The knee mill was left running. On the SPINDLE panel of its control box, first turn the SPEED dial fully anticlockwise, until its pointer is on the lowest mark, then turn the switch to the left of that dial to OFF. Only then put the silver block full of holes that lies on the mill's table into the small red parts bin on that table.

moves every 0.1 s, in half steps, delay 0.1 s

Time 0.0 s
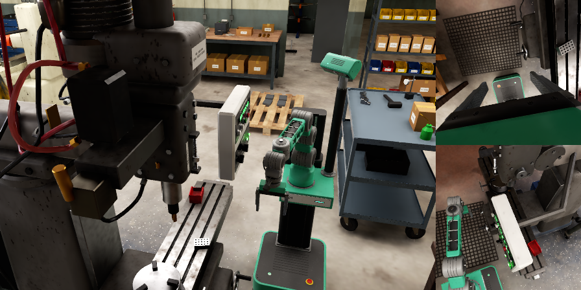C529 R552763561500600500404500527110e597688643

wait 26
R498482502494510503497
R496464504488524505492
R495444509483534508500
R493434511479542508486
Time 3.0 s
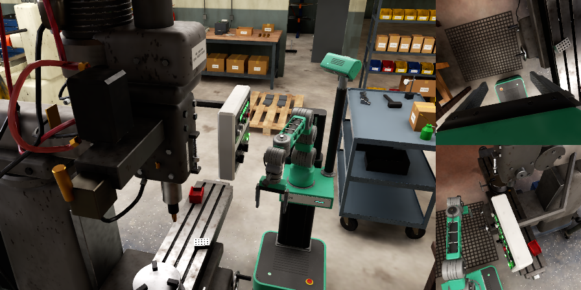C529 R552758562497600495407499538110e598687645

R489424511475548509500
R489420511471550507492
R489418511468552505500
R491416513468552503495
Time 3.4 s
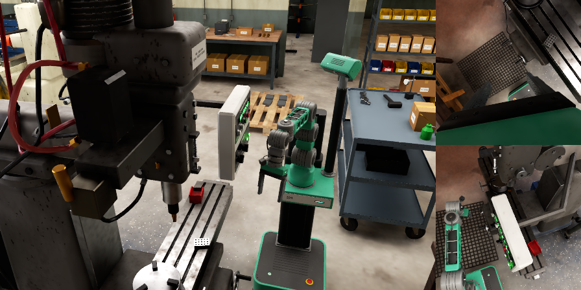C529 R550743564487597478426505567091e605682657

R491416513468550503500
R489418513466548502494
R489418513466550500500
R488418515466550500495
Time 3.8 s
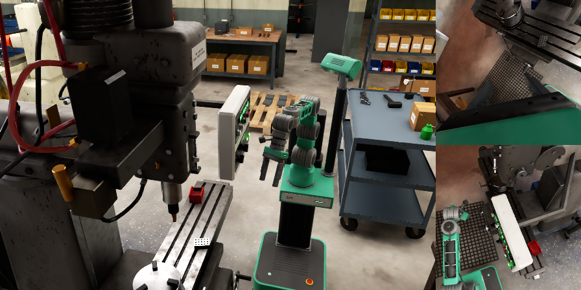C529 R548725567475589462454523586080e612680669

R490416515464548498500
R488416515462548498494
R488416517461548496500
R488416517459546494494
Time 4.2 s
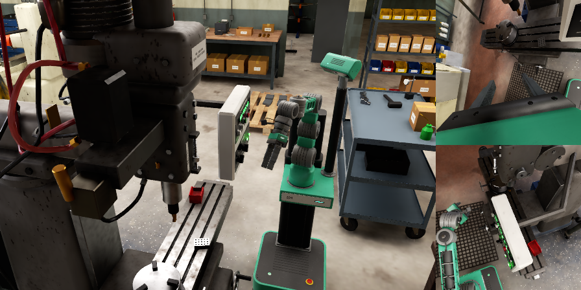C529 R545708570461578451486547587069e617680679

R486416520457546494500
R486416522457544494495
R486416522457542493500
R484416524455542491494
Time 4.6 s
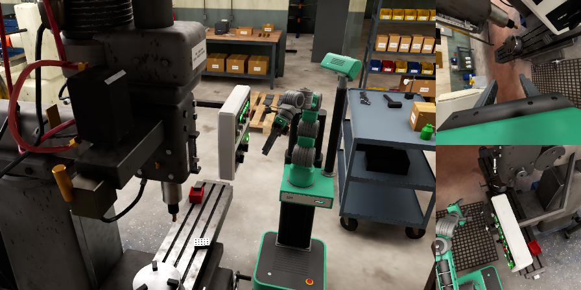C529 R543690574448564444515571568058e619681686

R485418526453542491500
R486418524453540493494
R487418526453540493500
R487420528451538493495
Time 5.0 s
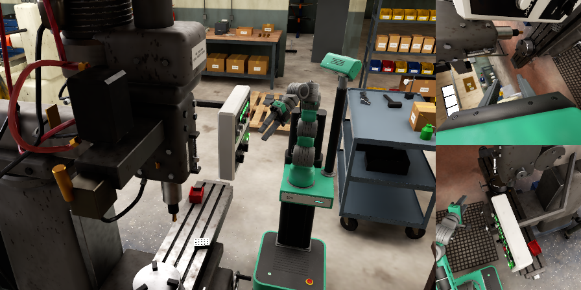C529 R540673579435549442536587533046e619681689

R485422530449536493500
R485422534449534493494
R488424536449532493500
R490424537447530496496
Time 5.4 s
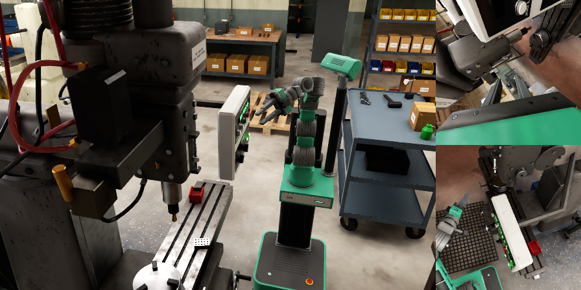C529 R537657586423533445545589490035e617681690

R490426539447528498500
R490426541446526500497
R493430543446524500500
R495432545444524502500
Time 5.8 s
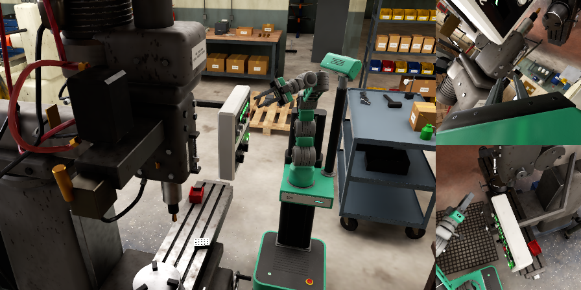C529 R535641594414515452541576449028e615681691

R495432549444522502500
R495434549444520504500
R495436551444518506500
R498438553444516506500
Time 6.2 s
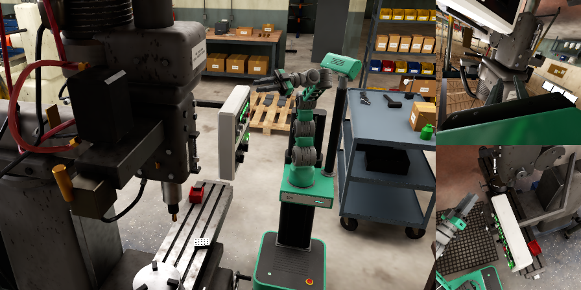C529 R534627605407496463530549418028e613681691

R498440555443514508500
R500442558443514510500
R503444562443512512500
R505446564443510512500
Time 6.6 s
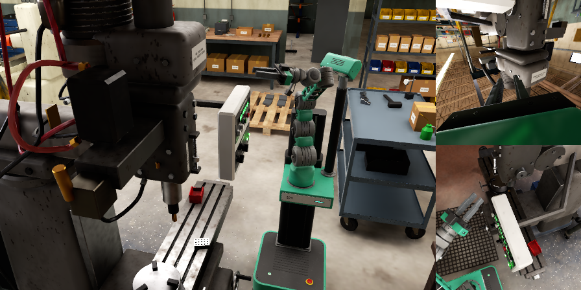C529 R534615616405479478520513403028e612681692

R509448569441508514500
R511452569443506516500
R513460567449504515500
R512468559457502513500
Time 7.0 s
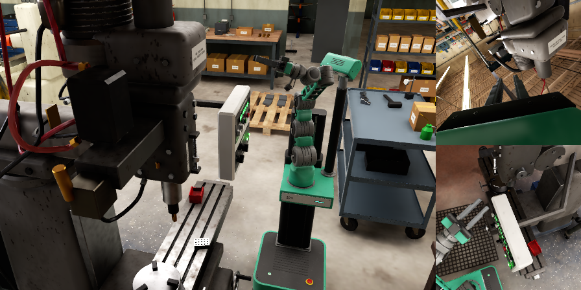C529 R536605630407464494516474405028e611682693

R511476549467500512500
R510486535477500509500
R506494519486500503500
hold
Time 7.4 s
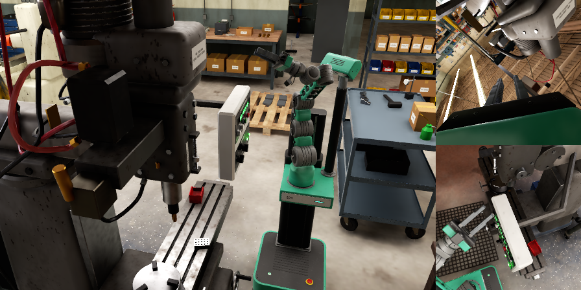C529 R538600640410457502519455413028e610683695

hold
hold
hold
hold
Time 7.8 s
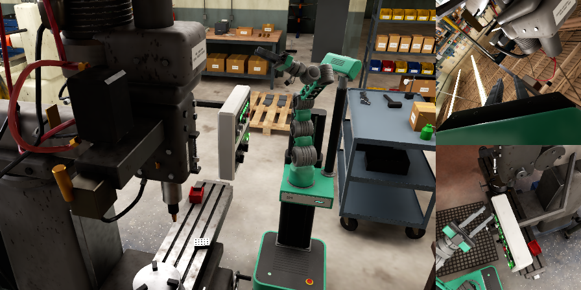C529 R538600640409458503519454413028e610683695

hold
R500504500
R500512500e502510500
R500520500e502520498
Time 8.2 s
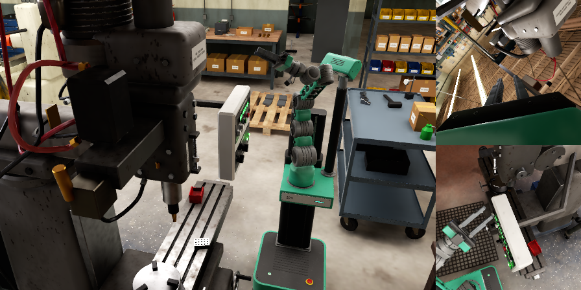C529 R538601640410458503519454413028e610683695

R500526498e502528498
R500530498e502532498
R498538500e502538500
R500544500e500540502
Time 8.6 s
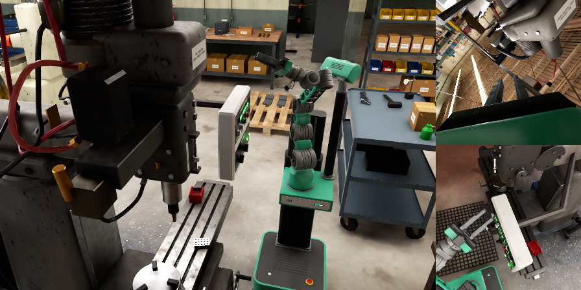C529 R538607640409458503519454413028e610688695

R500550500e499542506
R500548500e500542504
R500546500e500542502
R500540500e500540500
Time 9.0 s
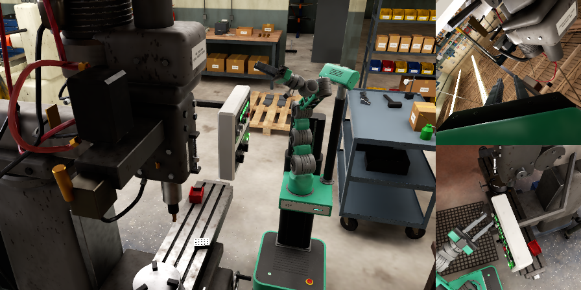C529 R538617640410457503519454413028e610697696

R500540500e500540500
R498538502e502540498
R500538500e502540498
R500542500e500540500
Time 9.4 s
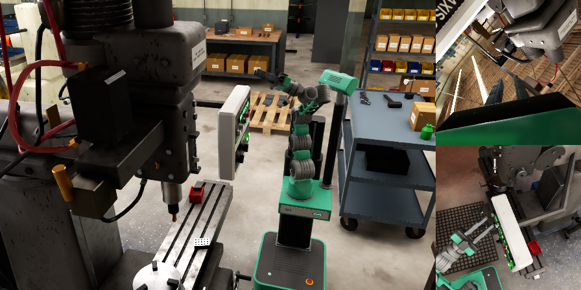C529 R538625640410458503519454413028e610705696

R500542500e500540500
R500540500e500540500
R500538500e500540498
R500538500e502540498
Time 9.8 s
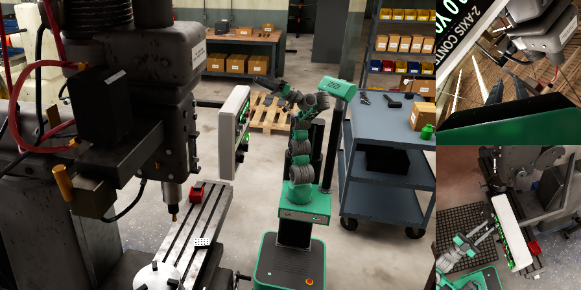C529 R538634640410458503519454413028e610714696

R500540500e502540498
R500540500e500540500
R500540500e500540500
R500540500e500540500
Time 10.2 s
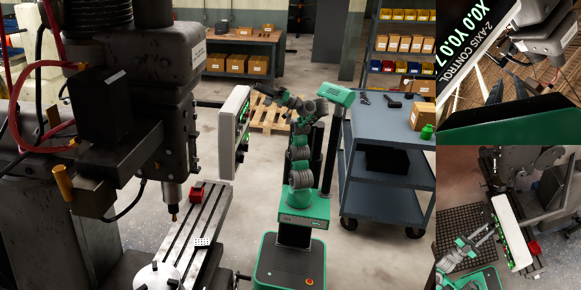C529 R538642640410458503519454413028e610722696

R500542500e500540500
R500542500e500540500
R500542500e500540500
R500536500e502538498
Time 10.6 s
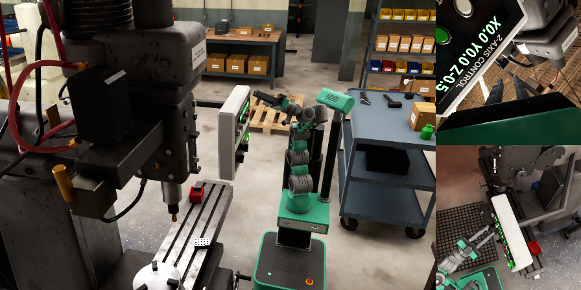C529 R538651640410458503519454413028e610730696

R500538500e502538498
R500540500e502538500
R500538500e502538500
R500536500e502538498
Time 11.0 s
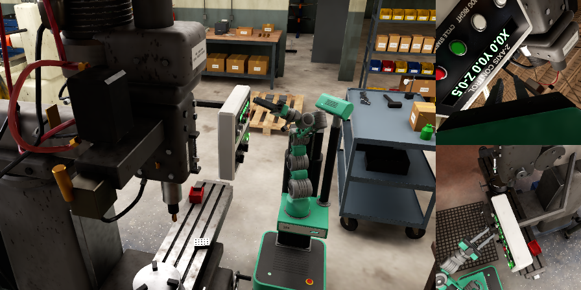C529 R538659640410458503519454413028e610739696

R500538500e502540498
R500540500e502540500
R500542500e500540502
R500542500e500540502
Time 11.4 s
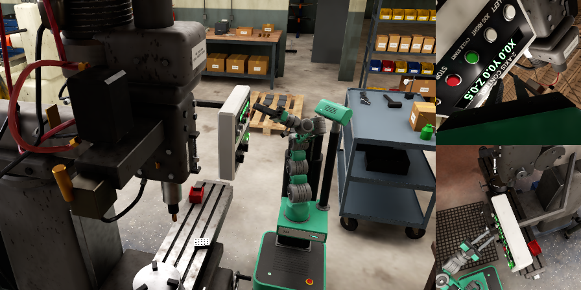C529 R538667640410458503519454413028e610747696

R500540500e502538500
R498538500e502538498
R498540500e502540498
R500540500e500540498
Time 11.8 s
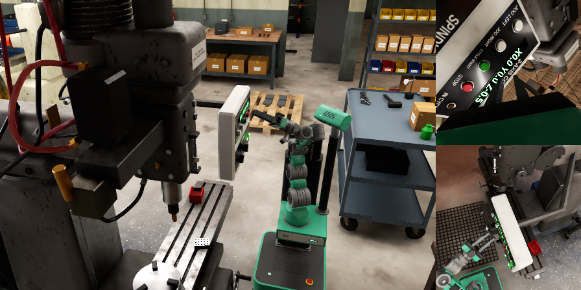C529 R538675640409458503519454413028e610755696

R500540500e500540500
R500538500e500538500
R500538500e500538500
R500538500e500538500
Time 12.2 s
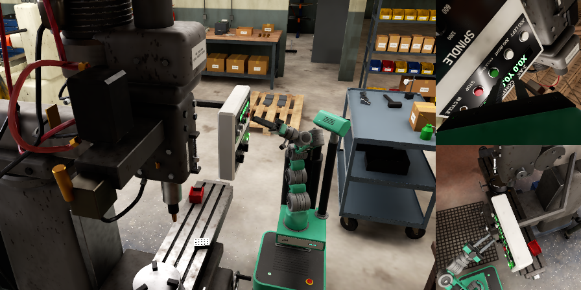C529 R538683640410458503519454413028e610763696

R500538500e500538500
R500538500e500538498
R500538500e500538498
R500538500e500538500
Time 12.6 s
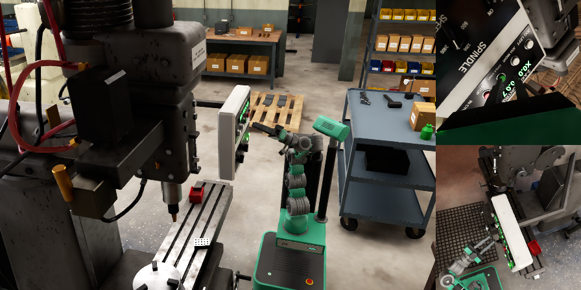C529 R538691640409458503519454413028e610771696

R500536500e500538498
R500532500e502538496
R500524500e501532492
R500516500e501522494
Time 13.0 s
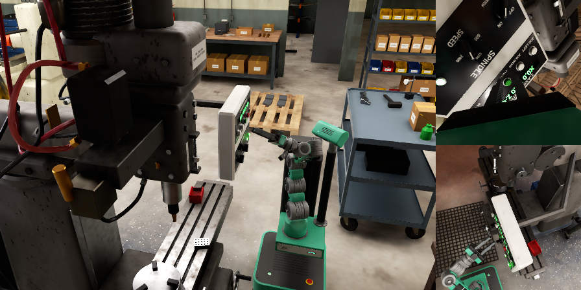C529 R538699640409458503519454413028e610779696

R500510500e502512498
Re500504502
R500502500
hold
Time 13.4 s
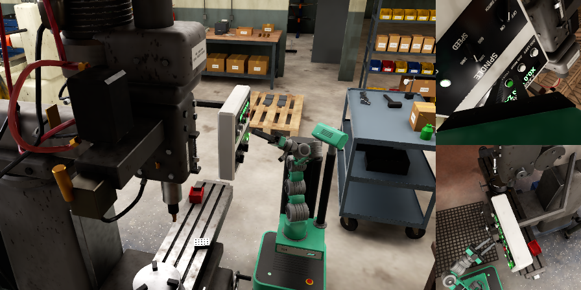C529 R538700640409458503519454413028e610783695

hold
hold
R500502500
R500510500e500510500
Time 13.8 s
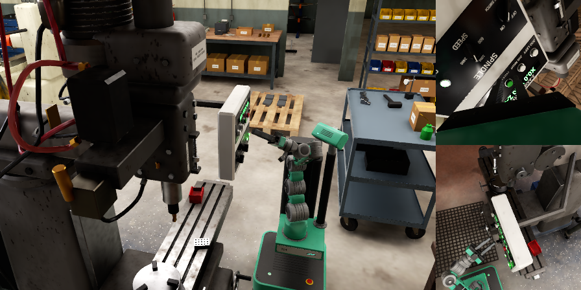C529 R538700640409458503519454413028e610782695

R500524500e500524500
R500540498e500536502
R500552500e501542506
R500548500e500542504
